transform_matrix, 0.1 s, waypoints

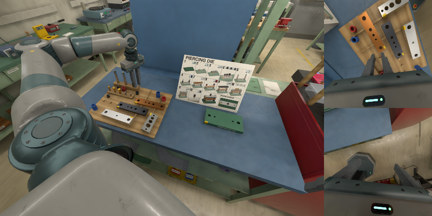R 439 -282 233, 0 0 -100, 0 -100 0, 128. L 471 589 161, 0 -1 -100, -100 -3 0, 24. Base. Head 42 48. Camera 112 54 643, 49 44 -75, 67 -74 0
right matrix: 1.000 0.000 -0.002 0.439 0.000 -1.000 0.000 -0.282 -0.002 0.000 -1.000 0.233; gripper: 0.128
left matrix: 0.028 -1.000 -0.004 0.471 -1.000 -0.028 -0.008 0.589 0.008 0.005 -1.000 0.161; gripper: 0.024
base: 0.000 0.000 0.000
head: 0.734 0.844

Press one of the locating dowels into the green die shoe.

right matrix: 1.000 0.000 -0.001 0.439 0.000 -1.000 0.000 -0.283 -0.001 0.000 -1.000 0.232
left matrix: 0.189 -0.982 0.004 0.460 -0.982 -0.189 0.000 0.625 0.000 -0.004 -1.000 0.146
base: 0.000 -0.001 -0.001
